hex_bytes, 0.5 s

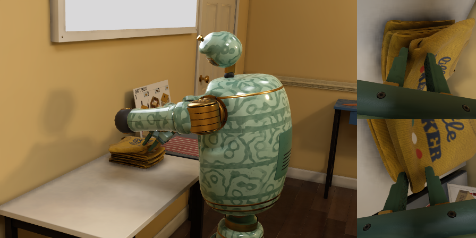R -48 580 2013, -59 81 9, -74 -58 33, 26. L -107 578 1878, -47 81 36, -74 -58 34, 26. Base. Camera 685, 1 23 97, 100 -4 0

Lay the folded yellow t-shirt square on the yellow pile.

8277D7682AF87E1866AFD7D27DF68DB087F6779B1F800800800
